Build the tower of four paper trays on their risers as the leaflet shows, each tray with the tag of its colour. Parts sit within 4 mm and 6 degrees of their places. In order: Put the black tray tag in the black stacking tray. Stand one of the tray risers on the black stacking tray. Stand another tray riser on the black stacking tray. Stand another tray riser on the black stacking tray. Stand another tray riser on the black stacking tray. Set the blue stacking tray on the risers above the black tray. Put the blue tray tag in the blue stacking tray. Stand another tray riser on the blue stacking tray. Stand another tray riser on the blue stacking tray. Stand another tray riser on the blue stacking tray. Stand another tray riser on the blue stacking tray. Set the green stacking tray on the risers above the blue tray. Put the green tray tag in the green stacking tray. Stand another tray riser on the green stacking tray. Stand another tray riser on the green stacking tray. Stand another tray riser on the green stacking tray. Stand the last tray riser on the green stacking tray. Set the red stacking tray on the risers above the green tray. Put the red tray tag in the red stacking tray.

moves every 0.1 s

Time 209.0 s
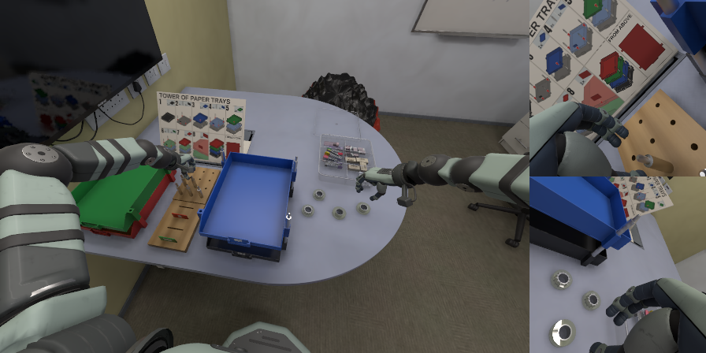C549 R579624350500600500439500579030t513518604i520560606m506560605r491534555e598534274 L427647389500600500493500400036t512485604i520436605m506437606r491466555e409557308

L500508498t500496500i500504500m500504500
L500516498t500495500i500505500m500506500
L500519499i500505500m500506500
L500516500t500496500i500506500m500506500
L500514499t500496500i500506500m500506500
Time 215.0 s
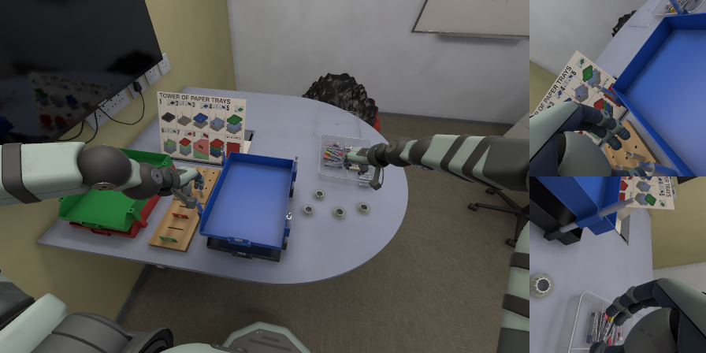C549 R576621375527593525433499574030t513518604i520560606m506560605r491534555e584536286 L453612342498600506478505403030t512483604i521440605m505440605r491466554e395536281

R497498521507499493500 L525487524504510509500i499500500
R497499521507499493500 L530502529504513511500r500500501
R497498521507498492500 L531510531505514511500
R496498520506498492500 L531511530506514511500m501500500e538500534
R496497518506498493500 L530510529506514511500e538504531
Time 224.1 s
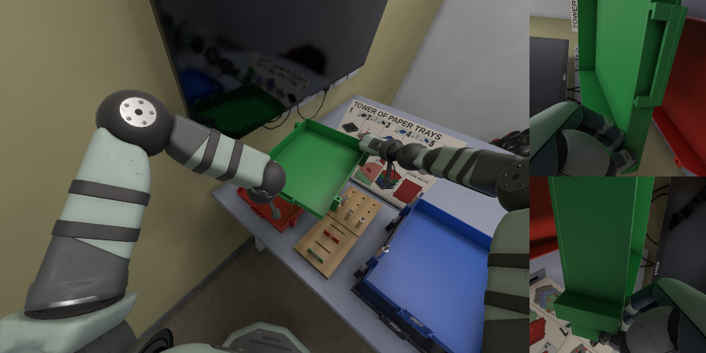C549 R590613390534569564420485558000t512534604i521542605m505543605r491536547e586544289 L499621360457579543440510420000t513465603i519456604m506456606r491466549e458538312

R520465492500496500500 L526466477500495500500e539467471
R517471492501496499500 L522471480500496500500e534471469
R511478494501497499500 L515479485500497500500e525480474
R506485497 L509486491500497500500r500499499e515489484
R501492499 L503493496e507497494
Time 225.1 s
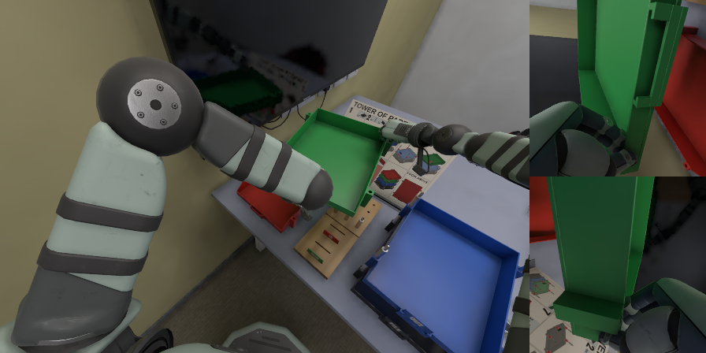C549 R599600388530569566417485554000t512534604i521542605m505543606r491536547e591540284 L509607351454579540447510416000t513465603i519456604m506456606r491464547e474524299

R498498498 L498498499t504469480i497514493m497522485r500499500
R497498498
hold
L498499498t504468480i495512494
hold
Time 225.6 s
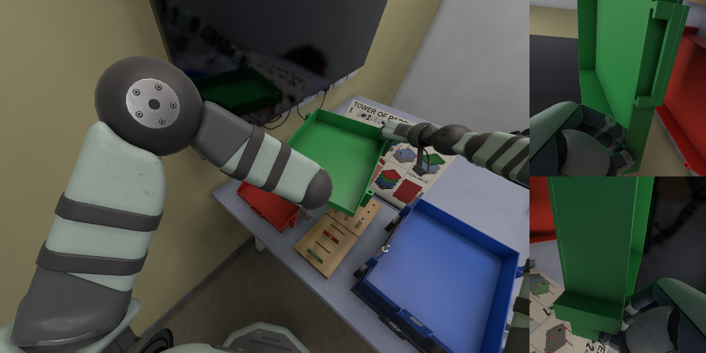C549 R599600388530569566417485554000t512534604i521542605m505543606r491536547e591539283 L509607351454579539447511416000t513466603i522457604m506456606r491464547e473524299

hold
R498498499 B498498499
B492492495
B484483490
B475473484
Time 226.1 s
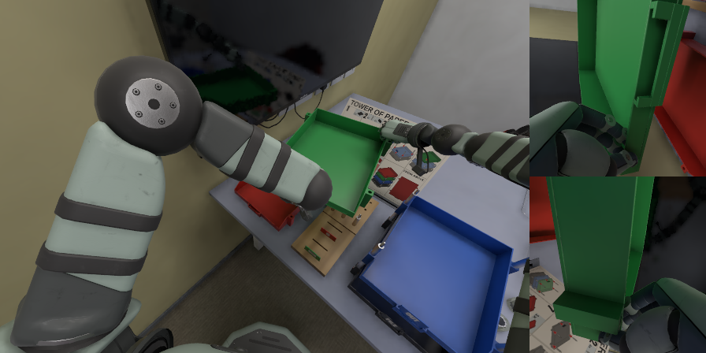C549 R599600387531569566417486554000t512534604i521542605m505543606r491536547e593539280 L509607351454580539447510416000t513466604i522457604m506456606r491464547e476524296

Rt507535478i493481489 L504496494 B467465480
B461460476
Li494513493 B457456474
B455453472
B454452471
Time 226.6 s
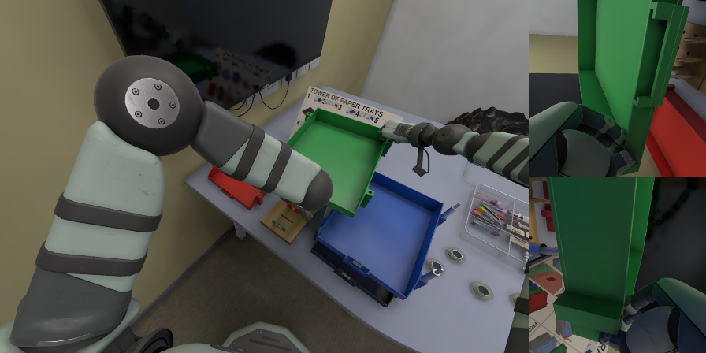C549 R599600388530569566417485554000t512534604i520542605m505543605r491536547e591539283 L509607351454579540447511416000t513466603i520457604m506456606r491464547e473524298

B456454472
B458457474
B463462477
B469469481
B477477486
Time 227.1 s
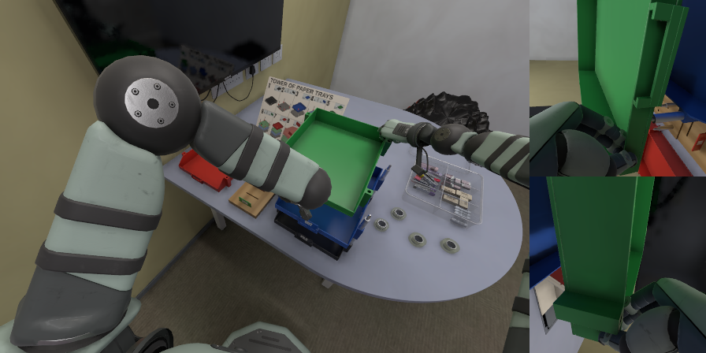C549 R598600389530569566417485554000t512533604i520542605m505543605r491536547e589540285 L508607352453579540446511416000t513466603i519457604m506456606r491464547e472524300

B486485491
B495493496
hold
hold
hold
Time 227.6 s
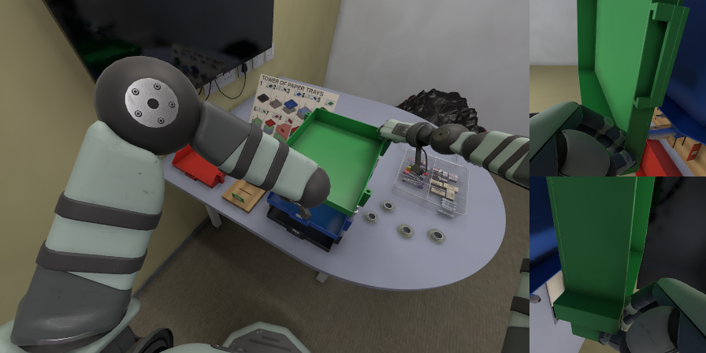C549 R598600388530569566417486554000t512533604i520542605m505543605r491536547e591540283 L509607352454579539447510416000t513466603i519457604m505456606r491464547e473524299

R500496495501500500500
hold
hold
hold
hold
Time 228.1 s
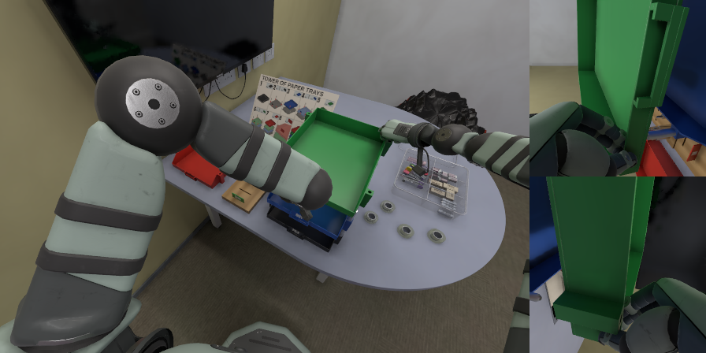C549 R598600388530569566417485553000t512533604i520542605m505543605r491536547e591540284 L509607351454579540446511416000t513466603i519457604m505456606r491464547e473524299

hold
hold
R499501498 L499502499
R499506499499501499500 L498507501499500499500
R498509501 L498510503
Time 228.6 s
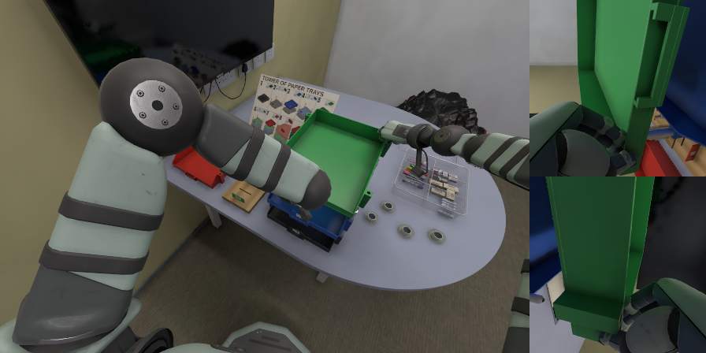C549 R598601388531569565417486554000t512534604i520542605m505543605r491536547e591540284 L509609352454580539446510416000t513466603i519457604m505456606r491464547e473525300

R498507501499501499500 L497509503499501499500
R498503500 L498505501
hold
hold
hold
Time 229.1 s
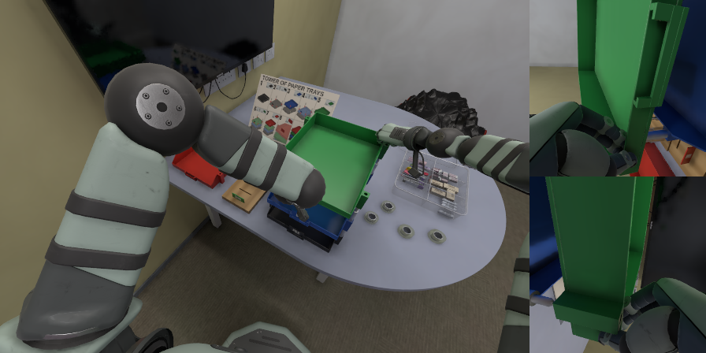C549 R598604389531570564417487555000t512534604i520542605m505543606r491536547e590542285 L509612353455580539446510417000t513466603i519457604m505456606r491464547e473527301

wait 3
L499499499t504468481m497522484
hold
hold
R499499498 L499500499
R499501498 L500501498
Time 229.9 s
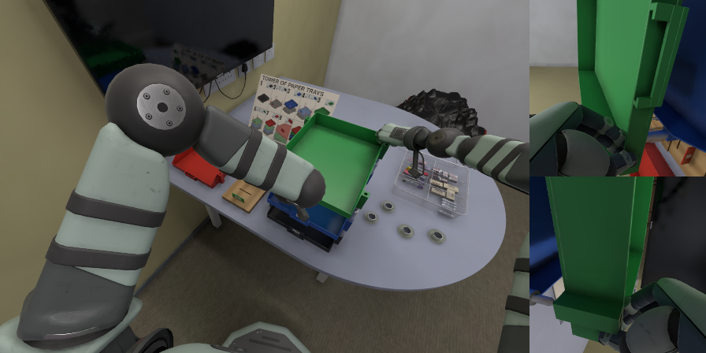C549 R598604389531570564417487555000t512534604i520542605m505543605r491536547e590542285 L509612353455580539446510417000t513466603i519457604m506456606r491464547e473527301

R499504498 L500503498
R499506498 L499505499
R498506498 L499507499
R498507499 L499508498
R498508499 L499509498
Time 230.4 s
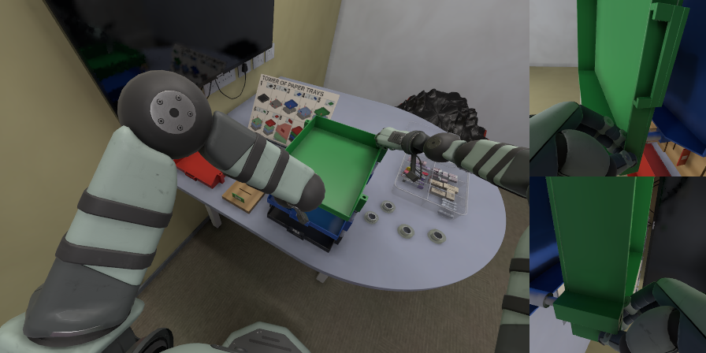C549 R599608388531570564417487555000t512533604i520542605m505543605r491536547e591544286 L509615353455580539446510417000t513466603i519457604m506456606r491464547e475529302

R498508498 L499509499
R498504498t508535478m498481487 L499505499
hold
hold
hold
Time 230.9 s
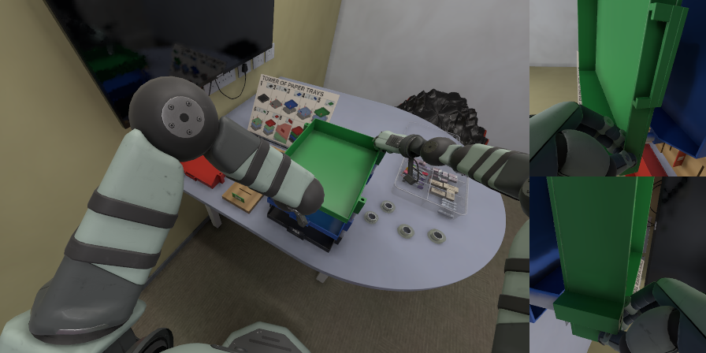C549 R599610389531570564417487555000t512533604i520542605m505543605r491536547e591545287 L509618353455580539446510417000t512466603i519457604m506456606r491464547e476530303

Rt506527486i495485493m498485491 L498500499t503475487i498510495m498517488
Rt502510496i498495498m500495497 Lt501491497i499503499m499506497
R498497498t500499500i500501500m499500500 L499499499t500501500i500499500m500499500
Rm500501500
R499498499i500501500m500501500 Li500499500
Rt500500499i500501500m500501500 Lt500500499i500499500m500500499
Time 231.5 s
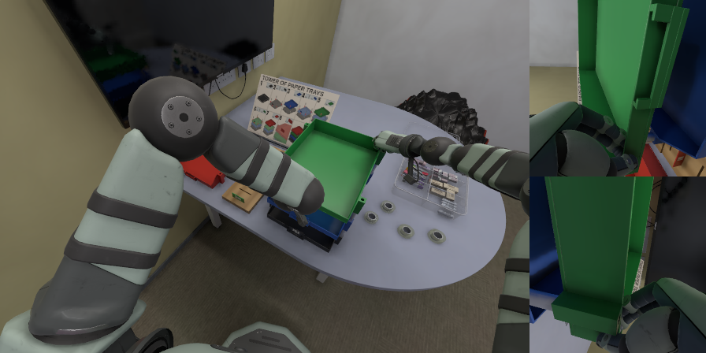C549 R598610388531570564417487555001t512530605i520543606m506545606r491536547e591545287 L509618353455580539446510417001t512468604i519455604m505455606r491464547e476530303

Rt500498499i500503499m500503499 L498499499t500502500i500497500m500497500
R499496498t500494500i500509500m499507499r500499502 L498496499t500507500i500492500m500491499r500501502
R499484498499500500500t500491500i500511500m500510499r500499504 L498481499t501511500i501488501m500487499r500502505
R499472495498500500500t500490500i500512500m500511500r500499504 L496466500499500499500t501509500m500490499r500502506
R501468487495499502500t501491500i500510500m500510500r500499505 L486461506497500497500t500505501m500495500r500502505
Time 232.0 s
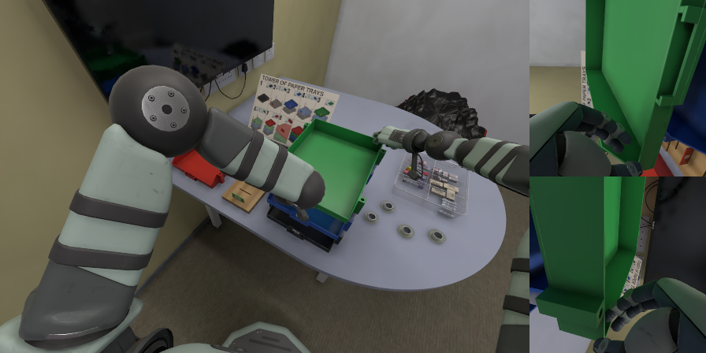C549 R599605388531571564417487555020t512523604i520554605m505555605r491535551e590541285 L508611353455581538446509416021t513477604i520444605m506443605r491466551e472526300

R502473478492499504500t501495500r500499504 L474467513495500495500r500501504e450485503
R505482473488499505500m500503500r500499503 L462486522492500492500r500500503
R506490470486499506500r500500502 L454507528490501490500
R507496467485499507500 L453523529489501489500
R507498465485499507500 L457531526490500490500
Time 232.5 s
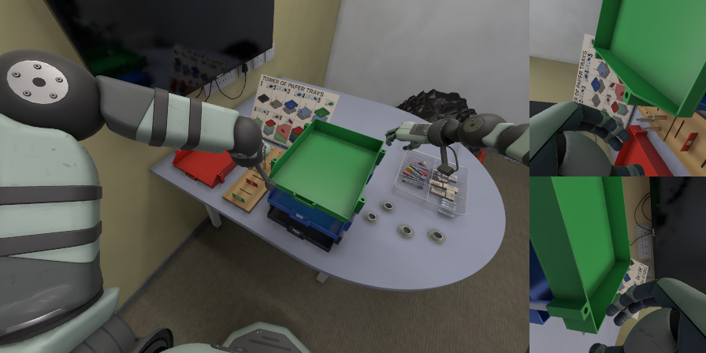C549 R602597374523585548417491555031t513518604i520561605m505561605r491534555e594533277 L490608364468591525446504416024t512479605i520442605m506442605r491466555e442526305

R508498464485499507500 L463538521492500492500
R508499464485499507500 L469544517494500493500
R509499465484499507500 L475549514495500494500e477538514
R508500466484499507500 L480553511496500496500e486539515
R507499468485499507500 L485556508497500497500
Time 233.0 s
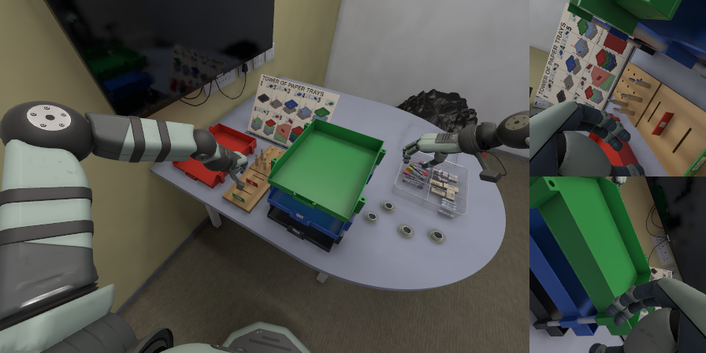C549 R606597355511597522417497556031t513517604i520561605m505561605r491534555e599531270 L475632373479597514447500415024t512479605i520442605m506442605r491466555e426544312

R507500469487499506500 L490555505
R506500473488499505500 L494549502499500498500
R505499477490500505500 L497540501
R503499483493500504500 L499529500
R501499488495500502500 L500519499
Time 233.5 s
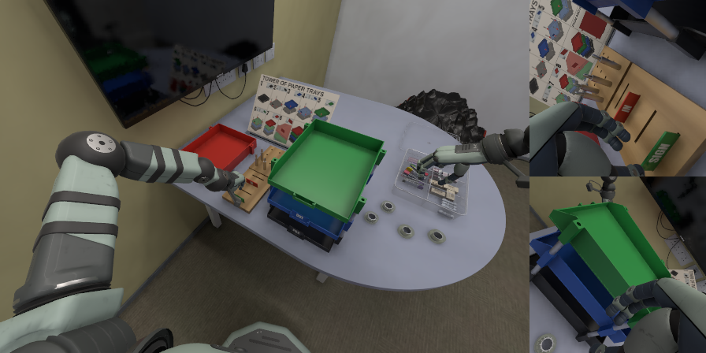C549 R609597341501600502417500555031t513517604i520561605m505561605r491534555e604532266 L473657375482598511447500415024t512479605i520442605m506442605r491466555e427559317

R500499494 L499509499
hold
hold
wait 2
L500499499
R499500499
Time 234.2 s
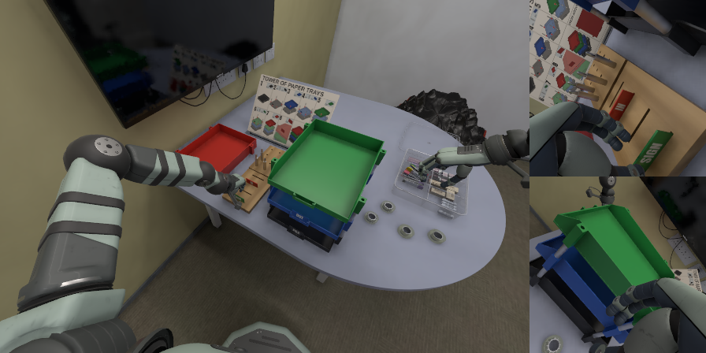C549 R610597340501600500417501555031t513517604i520561605m505561605r491534555e604532266 L473659375482598512447500415024t512479605i520442605m506442605r491466555e428560318

L501499499
R499500499
hold
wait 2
L500504499500501500500t500495500i500503500m500503500
L500509499t500494500i500504500m500505500
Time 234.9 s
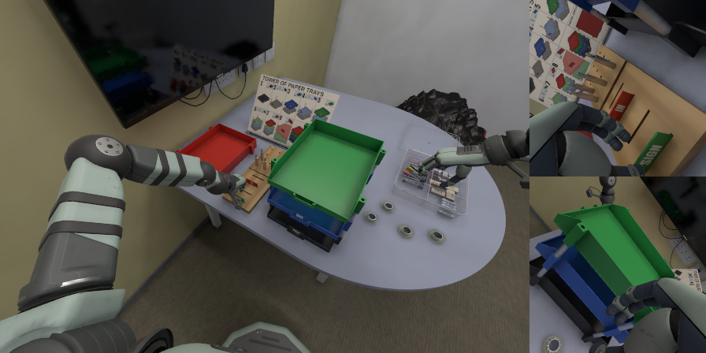C549 R610598340501600500417501555031t513517604i520561605m505561605r491534555e604532266 L473660375482598512446500416023t512478605i520443605m506442605r491466555e428561318

L500511499t500494500i500504500
L500509499t500494500i500504500m500505500
L500507499t500495500i500504500m500505500e501508501
L499506499t500495500i500504500m500505500e500509501
L498504499t500494500i500505500m500505500
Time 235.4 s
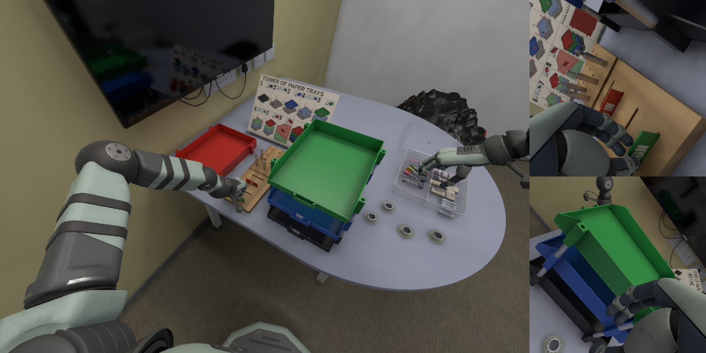C549 R610598340501600500417501555031t513517604i520561605m505561605r491534555e604532266 L473664374482598512446500416008t512470605i520449605m506449605r491466555e429565319

L499501499t500494500i500505500m500505500
L500500499i500505500m500505500
L500501499t500499499i500505500m500501500
Lt501496499i500501500m500501500
L499499499t501490497i499502499m499503498r500500499
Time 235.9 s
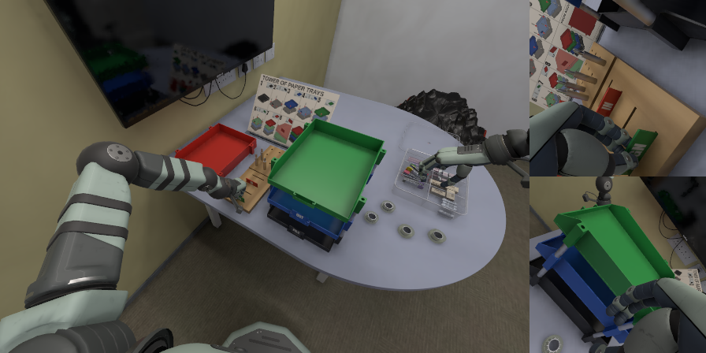C549 R610597340501600500417501555031t513517604i520561605m505561605r491534555e604532266 L473665375482598512446500416000t512467605i521454606m506454606r491466555e429565319

L499485499t502484495i498504498m499506497r500500497
L499468499t502483493i498507497m499508496
L501453498t502484494
L502447496i498508497r500500498
L504444496500501501500r500500498e494468489
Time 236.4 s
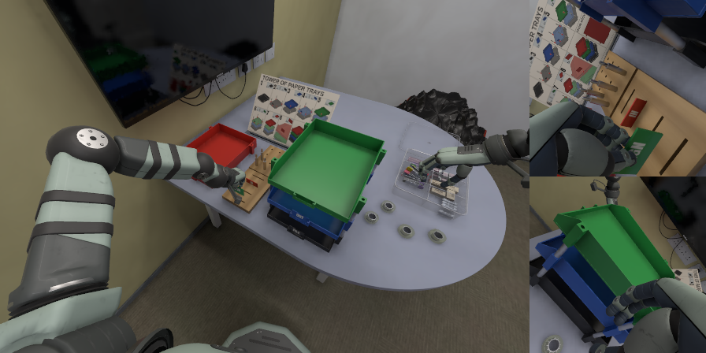C549 R610597340501600500417501555031t513517604i520561605m505561605r491534555e604532265 L474648374482598512446500416000t512464605i520454606m505454606r491466552e426553315

L506445495r500500498
L510446493501500501500
L513447490r500500498
L518448486502500501500
L522452483502501502500
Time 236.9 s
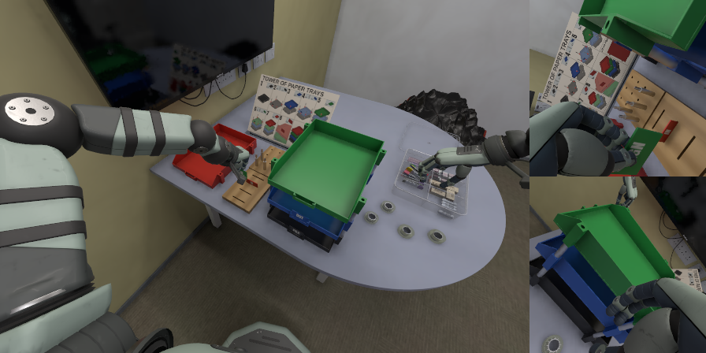C549 R610598340501600500417501555031t513517604i520561605m505561605r491534555e604532266 L480620370480597514445501416000t512464605i519453606m505454606r492466549e426536308

L528457479503501502500r500499498
L533463476503500502500
L538472473503500503500e533480492
L542480471504501503500e539484494
L544489469504501503500t502485494m499509496r500499499e545487494
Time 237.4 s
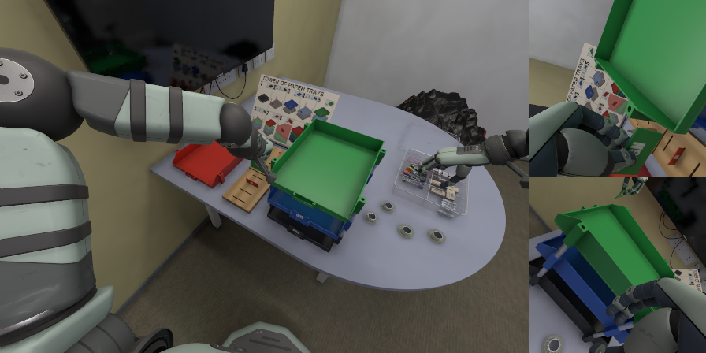C549 R610598340501600500417501555031t513517604i520561605m505561605r491534555e604532266 L498602358476595520444504417000t512464605i519453606m505454606r491465547e441523303

L545495468504501503500e550490493
L545502468504501503500e553496492
L543506469504500503500e554500490
L537509473503500503500
L530509477503501502500
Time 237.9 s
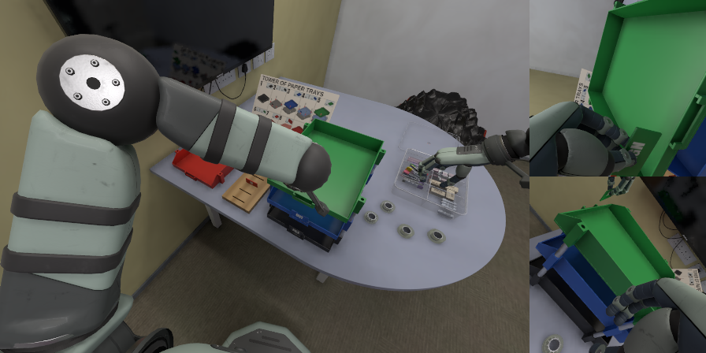C549 R610598340501600500417500555031t513517604i520561605m505561605r491534555e604532266 L521603343471592527443506418000t512464605i519453606m504454606r491464546e467521298

L521507484
L512504490502500500500
L505502495501500500500
hold
hold
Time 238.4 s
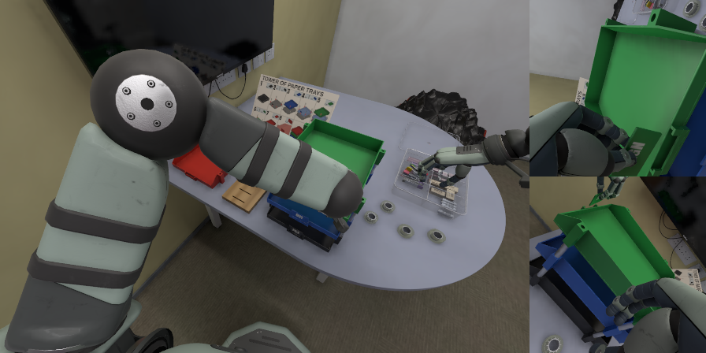C549 R609598341501600500417501555031t513517604i520561605m505561605r491534555e604532266 L528605339470591530443508419000t512464605i519453606m504454606r491464546e476522295

hold
Lt501485494
L498499499
L497499499
hold
hold
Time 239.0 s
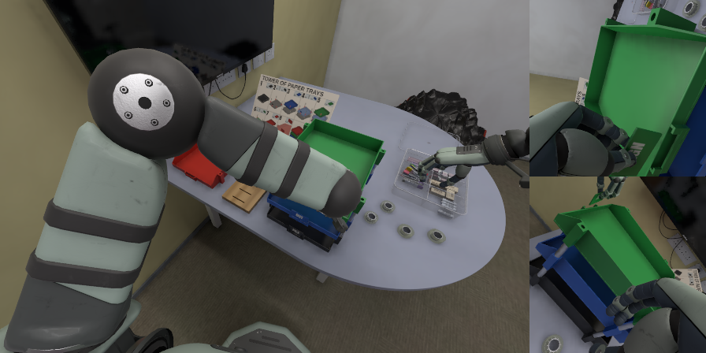C549 R609598340501600500417501555031t513517604i520561605m505561605r491534555e604532266 L528605339470591530442508419000t511464605i519453606m504454606r491464546e476522295

hold
L499502500498502501500
L499505500497503502500
L498507500498502502500
L499507499
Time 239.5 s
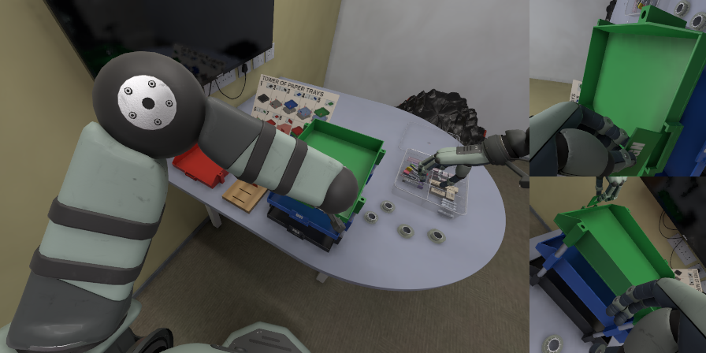C549 R609598340501600500417501555031t513517604i520561605m505561605r491534555e604532266 L528608339469591528440504420000t511464605i519453606m504454606r491464546e475523296

L501504500
L502502500
L503501499499500499500
L503501497498500497500
L499502499496500493500
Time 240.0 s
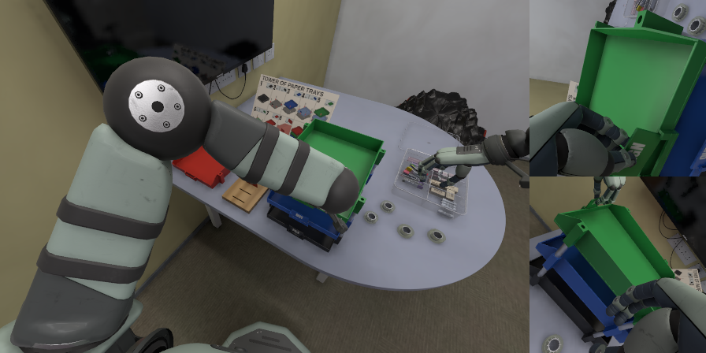C549 R609598340501600500417500555031t513517604i520561605m505561605r491534555e604532266 L529609339471592526440504420000t511464605i519454606m504454606r491464546e476524297

L495505501494500490500
L493508502493500489500
L493509501494500490500t501486494
L495506500496500494500
hold
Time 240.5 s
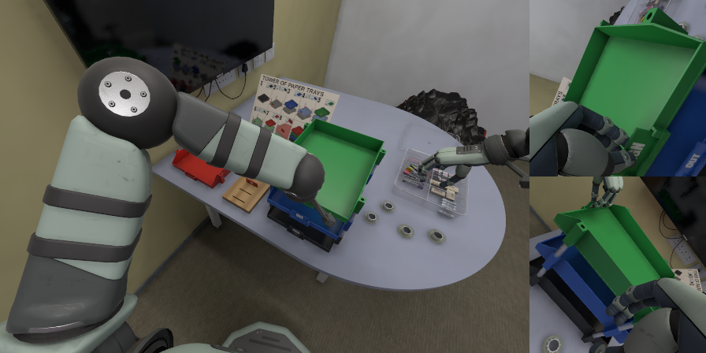C549 R610598340501600500417501555031t513517604i520561605m505561605r491534555e604532266 L528613339486598517441505420000t511465605i519454605m504454606r491464546e466526303

hold
hold
Lt501486495
Lt500493498i500504499m500504498
L499498499t500501500i500499500m500499500
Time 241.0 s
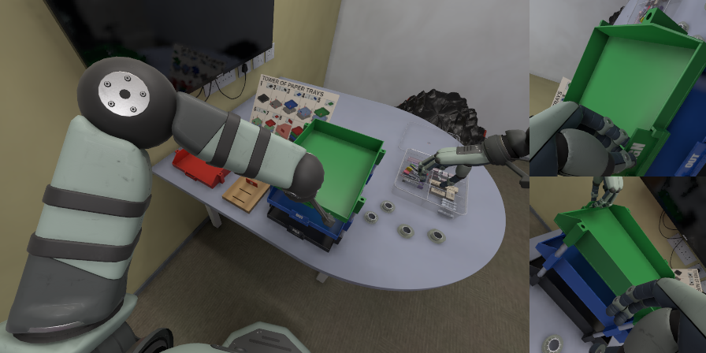C549 R610598340501600500417501555031t513517604i520561605m505561605r491534555e604532266 L528613339485597517441505420000t511465605i519454606m504454606r491464546e465526304

hold
L499498499m500499500
Lt500500499i500499500m500499500
L499500499t500501500i500498500m500498500
L499500499t500506500i500495500m500495500r500500501
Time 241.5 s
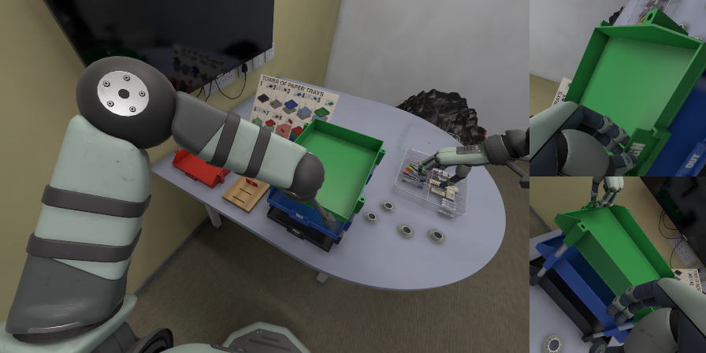C549 R610598340501600500417501555031t513517604i520561605m505561605r491534555e604532266 L528613339485597517441505420003t511467605i519451606m504452606r491464546e466526303

L499497499t501510500i500492500m500492500r500501504
L498486499t501511500i500490500m501490500
L498476499t501512500i500489500m501489500r500501504e492492495
L498472499t501510500i501490500m501491500r500501505e492491494
L499474499i501495500e493491493
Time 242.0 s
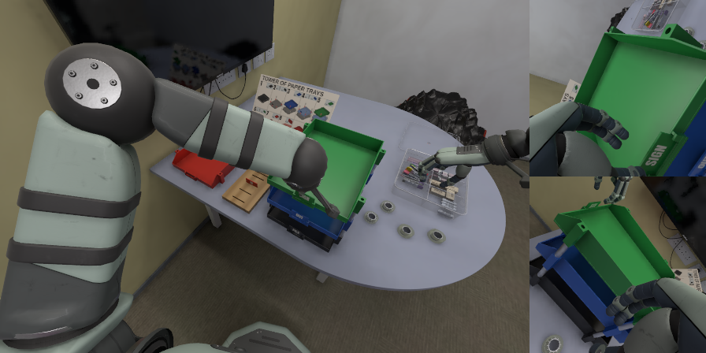C549 R610598340501600500417501555031t513517604i520561605m505561605r491534555e604532266 L528605339485597517441505420030t512481605i519438606m505438606r492465552e463523301

L499479499r500501504e496493494
L499486500
L499493500m500500499r500500501
hold
hold
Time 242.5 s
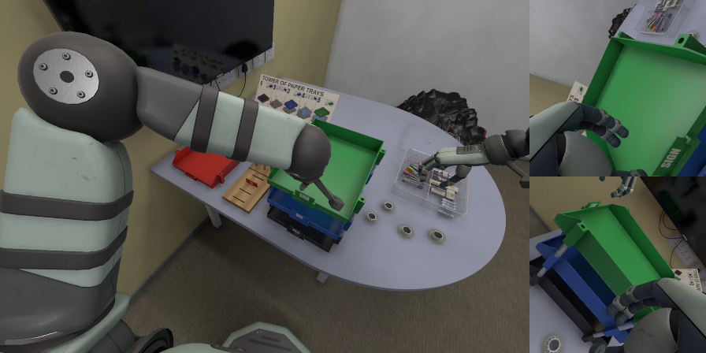C549 R610598340501600500417501555031t513517604i520561605m505561605r491534555e604532266 L528599339485597517441505419036t513485605i520436606m505436605r492466555e461520299

hold
hold
B502500493
B507501480
B513501463
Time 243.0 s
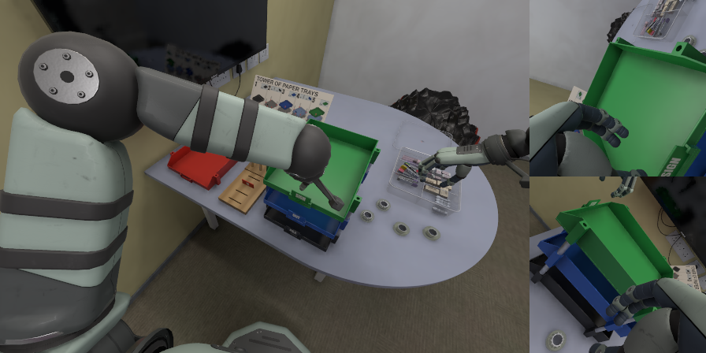C549 R610597341501600500417501555031t513517604i520561605m505561605r491534555e604532268 L528598340485597517441505420036t513485605i520436606m505436605r492466555e461520299

B518501449
B522501438
B524501432
B524500430
B523500434
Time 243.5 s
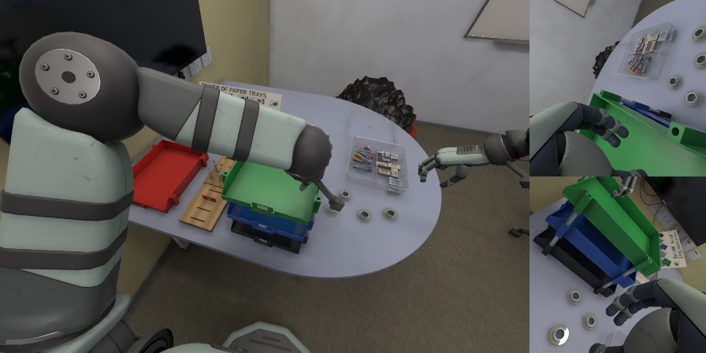C549 R610598340501600500417501555031t513517604i520561605m505561605r491534555e603532267 L528599339485598517441505419036t513485605i520436606m505436605r492466555e459520296

B520501441
B516501453
B511501468
B505500485
hold
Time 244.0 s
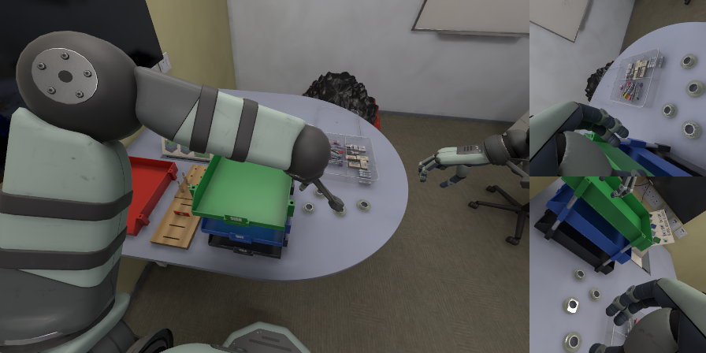C549 R609598340501600500417500555031t513517604i520561605m505561605r491534555e603532265 L528599339485597517441505419036t513485605i520436606m505436605r492466555e461520298

hold
hold
hold
hold
L485495507500498499500
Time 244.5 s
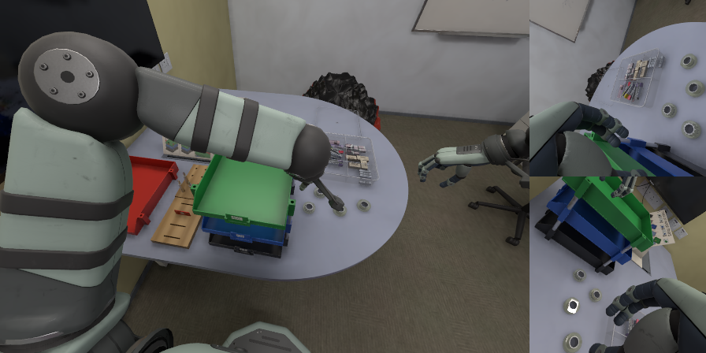C549 R610598340501600500417501555031t513517604i520561605m505561605r491534555e604532266 L527599339485598517441505419036t513485605i520436606m505436605r492466555e461520299

L469490513499496498500
L456491520499494498500
L449496524498493498500
L447499526498493497500
L448500526498493497500e456511504
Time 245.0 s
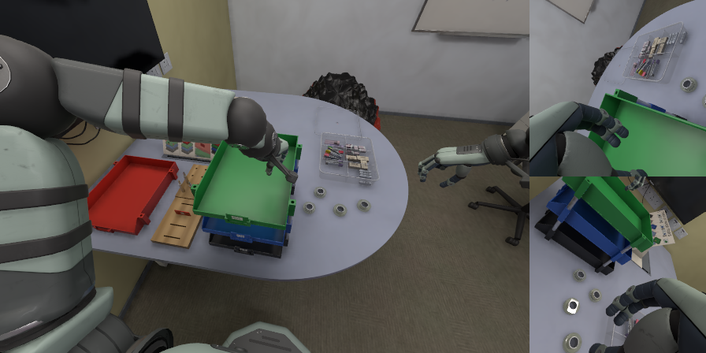C549 R610598340501600500417501555031t513517604i520561605m505561605r491534555e604532266 L504596351488599512451505413036t513485605i520436606m505436605r492466555e442520300

L448500525499493498500e459513502
L447499525499492498500e461513500
L447499526499492498500
L447499526498493497500
L447499526498493497500
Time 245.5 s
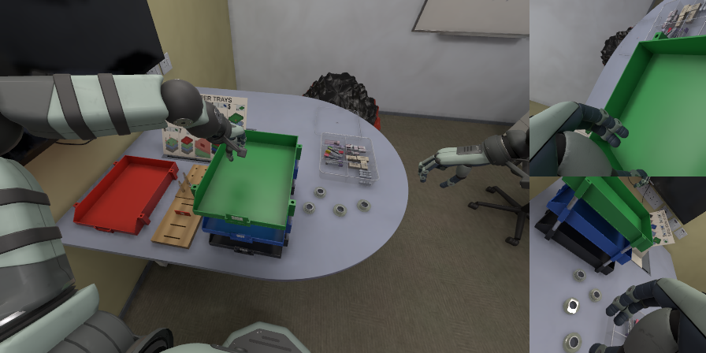C549 R610598340501600500417500555031t513517604i520561605m505561605r491534555e604532266 L476596365492599507463504407036t513485605i520436606m505436605r492466555e421527299

L447499526499493498500
L447500525499492498500
L448501525499492497500
L448505525499493497500
L449510525498493498500e488518503
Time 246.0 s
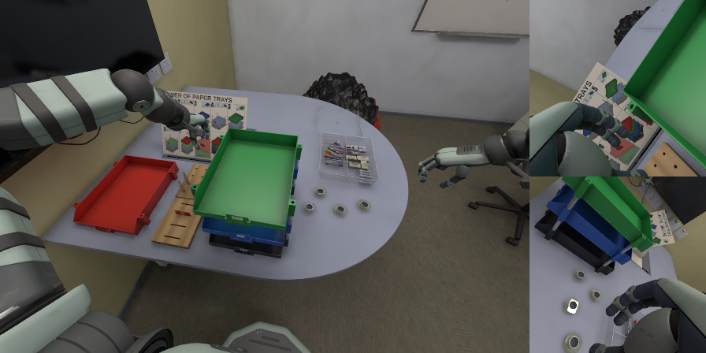C549 R610598340501600500417501555031t513517604i520561605m505561605r491534555e604532266 L449598379495600504476503403036t513485605i520436606m505436605r492466555e409534296

L451516524498493498500
L453522523499493498500
L456529521499494498500
L461536518499494498500
L467543515500495499500
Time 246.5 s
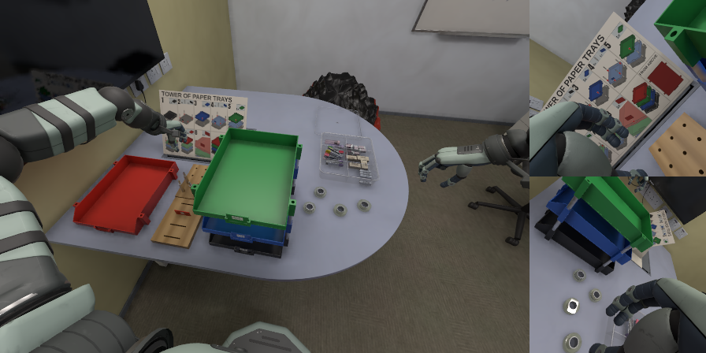C549 R610597340501600500417501555031t513517604i520561605m505561605r491534555e604532266 L426613390499600500488500401036t513485605i520436606m505436605r492466555e405544300

L474548512500496499500
L481551509500497499500
L487552506
L492547503500499500500
L496540501
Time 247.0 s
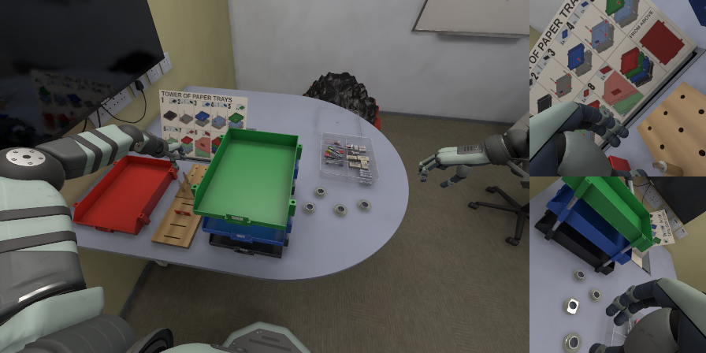C549 R610597340501600500417501555031t513517604i520561605m505561605r491534555e605532266 L418639394500600499492499400036t513485605i520436606m505436605r492466555e406558306

L499529500
L499518499
L500508499
hold
hold
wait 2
